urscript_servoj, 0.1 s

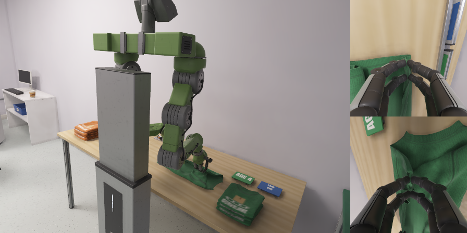R joints -14 -36 13 111 151 71 0, 375 -164 64, 50 -3 -87, -87 5 -50, 0, tips 19 -3 147, 18 12 146, -18 8 146, -18 -1 146. L joints -16 -30 30 85 155 66 -3, 448 120 37, 49 -3 -87, 87 -5 49, 0, tips 18 3 147, 18 -12 146, -18 -10 146, -18 7 148. Torso joints 844. Base. Camera -673 -700 733, 77 57 -29, 61 -79 6
servoj([-0.2394, -0.6251, 0.2309, 1.9429, 2.6272, 1.2382, 0.0027]) # right
rq_move(255) # right
set_thumb([0.019, -0.003, 0.147]) # right
set_index([0.018, 0.012, 0.146]) # right
set_middle([-0.018, 0.008, 0.146]) # right
set_ring([-0.018, -0.001, 0.146]) # right
servoj([-0.2779, -0.5281, 0.5314, 1.4857, 2.7000, 1.1548, -0.0564]) # left
rq_move(255) # left
set_thumb([0.018, 0.003, 0.147]) # left
set_index([0.018, -0.012, 0.146]) # left
set_middle([-0.018, -0.010, 0.146]) # left
set_ring([-0.018, 0.007, 0.148]) # left
set_torso([0.844])
set_base([0.000, 0.000, 0.0000])

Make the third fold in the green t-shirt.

servoj([-0.2761, -0.6507, 0.1944, 1.9426, 2.6136, 1.1306, 0.1037]) # right
set_thumb([0.019, 0.024, 0.130]) # right
set_index([0.018, -0.025, 0.124]) # right
set_middle([-0.018, -0.026, 0.123]) # right
set_ring([-0.018, 0.034, 0.120]) # right
servoj([-0.2908, -0.5494, 0.5075, 1.5043, 2.6966, 1.0761, -0.0029]) # left
rq_move(254) # left
set_thumb([0.018, -0.024, 0.130]) # left
set_index([0.018, 0.025, 0.123]) # left
set_middle([-0.018, 0.027, 0.122]) # left
set_ring([-0.018, -0.032, 0.120]) # left
